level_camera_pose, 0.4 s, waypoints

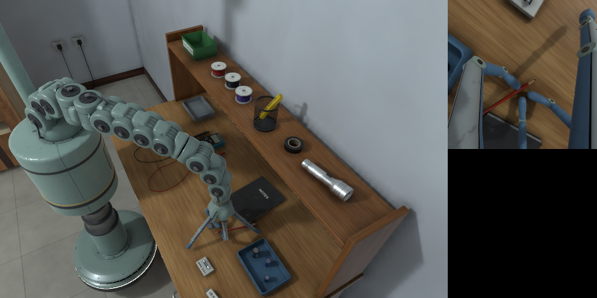R -10 1100 606, 1 100 -7, -24 7 97, 21, tips 0 -16 164, 136 -44 168, 9 13 164, -10 14 165, -132 -43 172. Camera 1861, 0 72 69, 100 0 0
R497775402501600493476507597021t500500500i500500500m500500500r500500500l500500500

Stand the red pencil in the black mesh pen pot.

R497778402501600493477507597020t500500501i503499498m501501501r500499501l493498494
